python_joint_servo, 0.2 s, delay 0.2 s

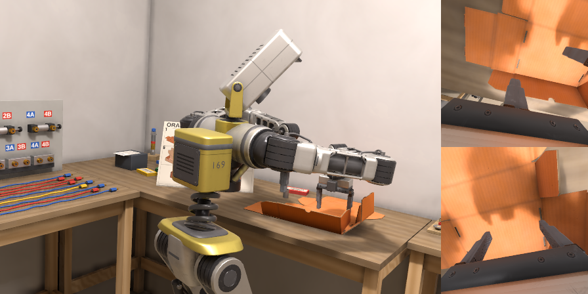R joints 82 30 -88 96 79 -85 47, 466 -90 54, 9 3 -100, 33 -94 0, 100. L joints 100 24 -97 118 -83 83 -67, 331 37 110, -1 -1 -100, 34 -94 1, 0. Torso joints 402. Base. Camera -888 -1147 538, 60 78 -17, 80 -60 7
right.servo_j([1.428, 0.519, -1.531, 1.683, 1.377, -1.492, 0.827])
right.gripper.move(0.100)
left.servo_j([1.740, 0.418, -1.696, 2.054, -1.453, 1.442, -1.177])
left.gripper.move(0.000)
torso.move(0.402)
base.move(0.000, 0.000, 0.000)

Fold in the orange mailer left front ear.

right.servo_j([1.343, 0.506, -1.579, 1.640, 1.292, -1.400, 0.817])
left.servo_j([1.721, 0.331, -1.786, 2.321, -1.608, 1.377, -0.814])
torso.move(0.401)
